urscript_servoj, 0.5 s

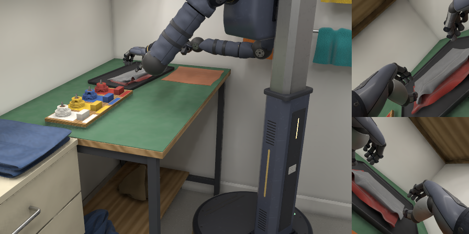R joints 22 3 -31 74 10 -14 -2, 664 18 88, 60 25 -76, 64 41 65, 33, tips 15 23 125, 21 70 125, 4 71 126, -12 71 122, -27 73 109. L joints 25 29 -50 96 -26 -65 71, 613 200 84, 46 20 -87, -86 -15 -49, 33, tips 15 -23 124, 21 -71 125, 4 -71 125, -13 -72 122, -28 -73 109. Torso joints 777. Base. Camera -973 1229 596, 72 -58 -38, -63 -78 0
servoj([0.3901, 0.0496, -0.5332, 1.2879, 0.1803, -0.2518, -0.0304]) # right
rq_move(168) # right
set_thumb([0.015, 0.023, 0.125]) # right
set_index([0.021, 0.070, 0.125]) # right
set_middle([0.004, 0.071, 0.126]) # right
set_ring([-0.012, 0.071, 0.122]) # right
set_little([-0.027, 0.073, 0.109]) # right
servoj([0.4312, 0.5113, -0.8698, 1.6789, -0.4584, -1.1258, 1.2364]) # left
rq_move(166) # left
set_thumb([0.015, -0.023, 0.124]) # left
set_index([0.021, -0.071, 0.125]) # left
set_middle([0.004, -0.071, 0.125]) # left
set_ring([-0.013, -0.072, 0.122]) # left
set_little([-0.028, -0.073, 0.109]) # left
set_torso([0.777])
set_base([0.000, 0.000, 0.0000])

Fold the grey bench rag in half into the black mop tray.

rq_move(167) # right
servoj([0.5651, 0.4868, -0.7752, 1.5104, -0.0743, -1.1287, 1.0790]) # left
rq_move(163) # left
set_thumb([0.015, -0.022, 0.124]) # left
set_index([0.021, -0.072, 0.125]) # left
set_ring([-0.013, -0.073, 0.122]) # left
set_base([0.000, 0.000, -0.0007])
